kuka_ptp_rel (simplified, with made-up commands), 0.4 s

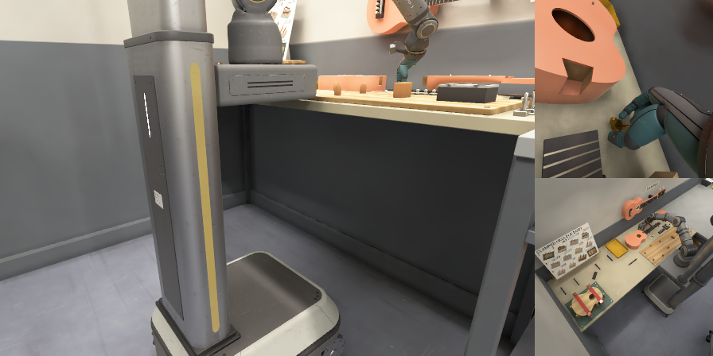R joints 30 64 24 63 18 40 -77, 629 -66 812, 0 0 -100, 73 68 0, 14, tips 12 21 104, 13 59 105, 5 36 62. Torso joints 526. Base. Camera -425 -652 877, 59 74 -32, 78 -62 -1

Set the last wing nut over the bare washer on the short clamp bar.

PTP_REL {A1 -0.08, A2 0.17, A3 -0.03, A4 -0.17, A5 -0.02, A6 0.00, A7 0.02}
GRIP(6.0)
SET_thumb({thumb_x 0.5, thumb_y 6.5, thumb_z 0.5})
SET_index({index_x 0.5, index_y -5.4, index_z 0.3})
